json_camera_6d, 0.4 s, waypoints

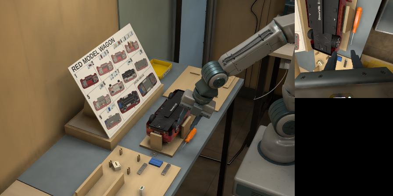R 136 89 1373, -34 73 59, 91 41 3, 36. Camera 983, -2 -82 -57
{"arm": {"position": [0.136, 0.089, 1.373], "rotation": [0.219, -0.553, 0.804, 0.914, 0.405, 0.030], "gripper": 0.036}}

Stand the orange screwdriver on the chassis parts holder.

{"arm": {"position": [0.152, 0.112, 1.403], "rotation": [0.476, -0.503, 0.721, 0.813, 0.565, -0.143], "gripper": 0.036}}
